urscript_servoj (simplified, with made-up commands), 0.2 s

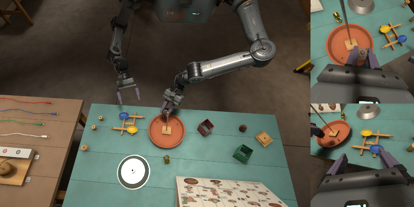R joints -23 27 9 124 -36 -33 -143, 454 -274 89, 77 28 -57, 34 -94 0, 94. L joints 78 19 -105 101 -34 -44 -61, 525 -64 109, 59 -37 -72, -53 -85 0, 28. Torso joints 438. Base. Camera 953 -59 995, -47 -7 -88, -9 100 -3
right: servoj([-0.4038, 0.4768, 0.1540, 2.1576, -0.6218, -0.5704, -2.4937])
right: rq_move(0)
left: servoj([1.3572, 0.3381, -1.8321, 1.7696, -0.6003, -0.7739, -1.0707])
left: rq_move(178)
set_torso([0.438])
set_base([0.000, 0.000, 0.0000])

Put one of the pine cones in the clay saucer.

right: servoj([-0.4041, 0.4756, 0.1528, 2.1562, -0.6204, -0.5688, -2.4958])
left: servoj([1.3259, 0.2325, -1.8506, 1.6336, -0.5556, -0.7512, -1.1009])
left: rq_move(191)
